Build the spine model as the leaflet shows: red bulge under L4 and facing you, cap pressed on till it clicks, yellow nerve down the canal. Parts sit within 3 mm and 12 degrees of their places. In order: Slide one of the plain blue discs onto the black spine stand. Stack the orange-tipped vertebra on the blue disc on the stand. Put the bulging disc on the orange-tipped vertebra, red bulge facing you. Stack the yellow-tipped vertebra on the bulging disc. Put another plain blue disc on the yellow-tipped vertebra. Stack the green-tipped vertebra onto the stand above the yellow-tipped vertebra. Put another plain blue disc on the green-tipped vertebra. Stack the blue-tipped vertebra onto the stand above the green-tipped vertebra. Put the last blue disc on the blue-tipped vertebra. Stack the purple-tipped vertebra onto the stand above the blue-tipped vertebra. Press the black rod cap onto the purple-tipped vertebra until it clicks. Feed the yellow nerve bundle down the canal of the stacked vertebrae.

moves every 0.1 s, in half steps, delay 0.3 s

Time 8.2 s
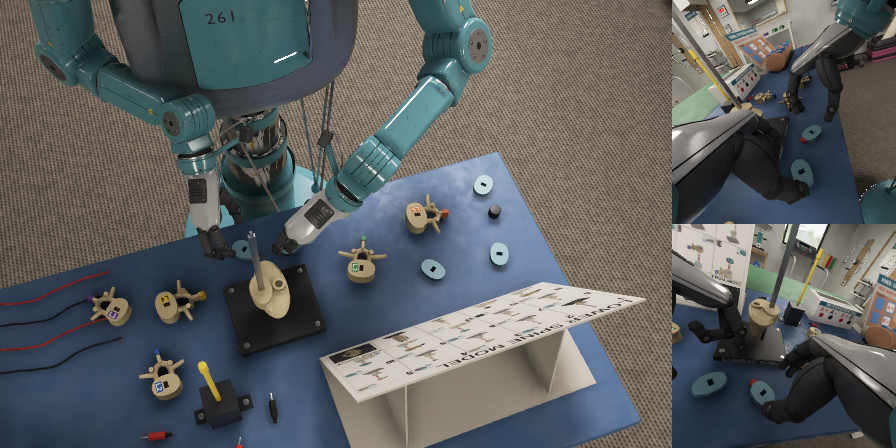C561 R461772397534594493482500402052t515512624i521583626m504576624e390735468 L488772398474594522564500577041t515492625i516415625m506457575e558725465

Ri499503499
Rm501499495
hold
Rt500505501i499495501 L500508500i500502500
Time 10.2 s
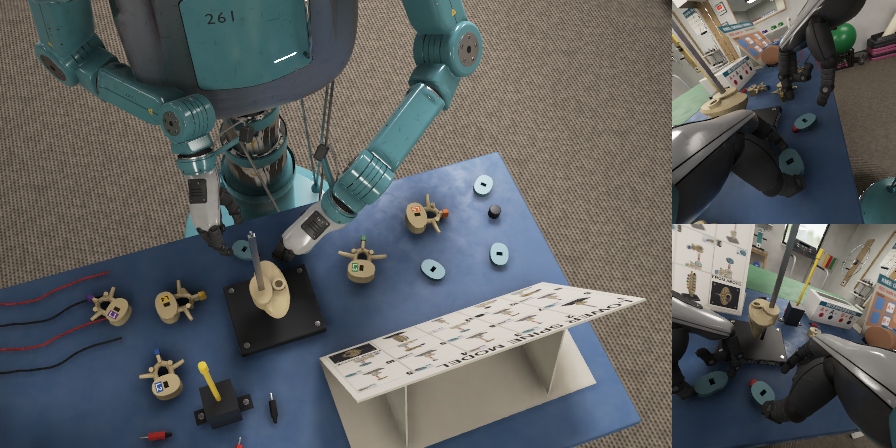C561 R461772397534594493482500402032t515514624i515578625m507544574e390735468 L486782399474594522564500577029t515484625i516424625m506457575e554728466

Lt500486498i501514498m500500497
Lm500500497
Lm500500497
Lm500500497
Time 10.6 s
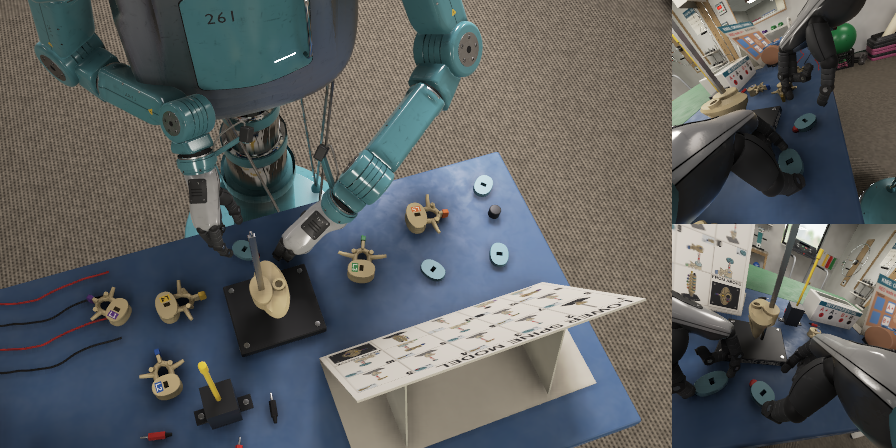C561 R461772397534594493482500402033t515514624i515580625m507544574e390735468 L486782399474594522564500577026t516482624i515425625m506456571e554728466

L500492500
L500476500m500500497
L505452496500496500500
L513428490500490500500m500500497
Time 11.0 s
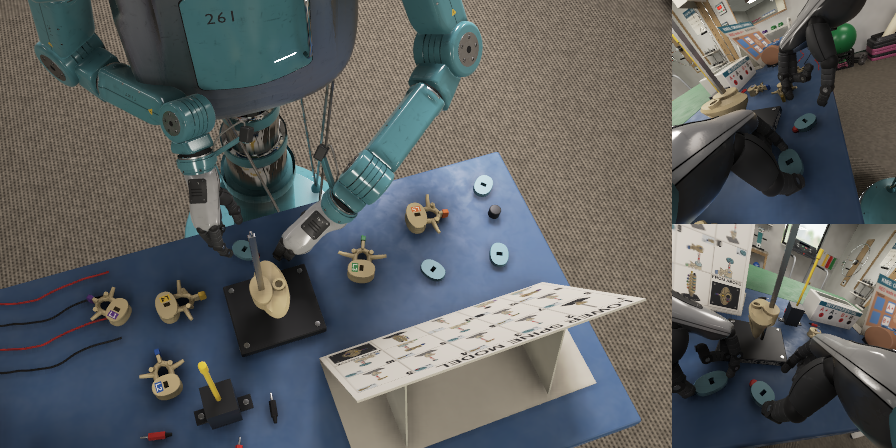C561 R461772397534594493482500402033t515514624i515580625m506544574e390735468 L486782399474594522564500577026t515482625i515426626m506456567e554728466

L523412482500482500500
L533406475501472502500m500499499
L534406466503466501500
L528408458502464499500
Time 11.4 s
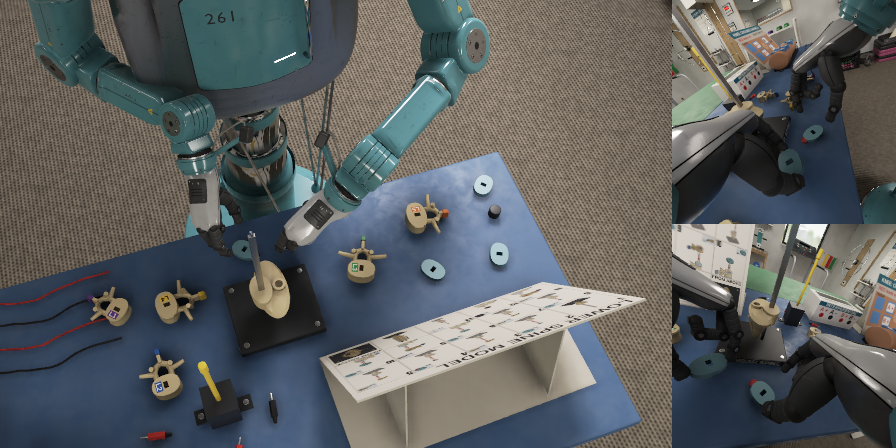C561 R461772397534594493482500402033t515514624i515580625m506544574e390735468 L488770397473594520559500581026t515482625i515426626m506456564e557726465

L516410450500462500500
L508414447500462500500
L504416442500462500500
L499418440500462500500
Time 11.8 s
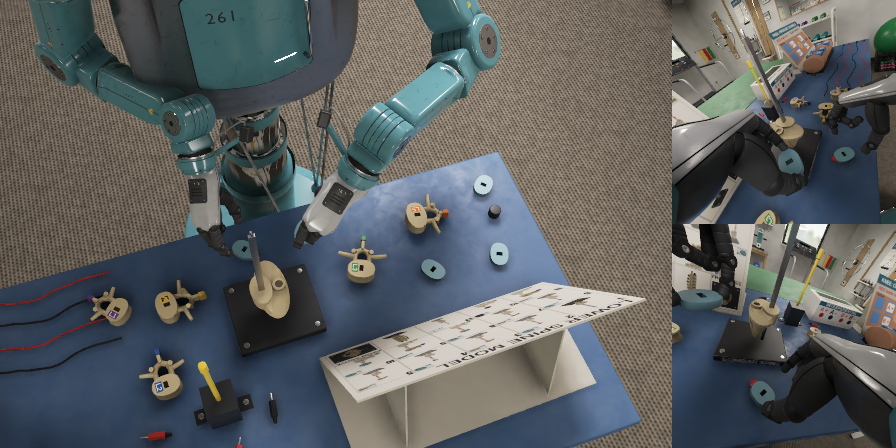C561 R461772398534594493482500402033t515514624i515580625m506544574e390735468 L494750389468594513537500593026t515482625i515426626m506455563e561723463

L493418438499462498500
L491418438499462498500e465462428
L486418441500464500500e479440424
L481416445500464500500e486422421
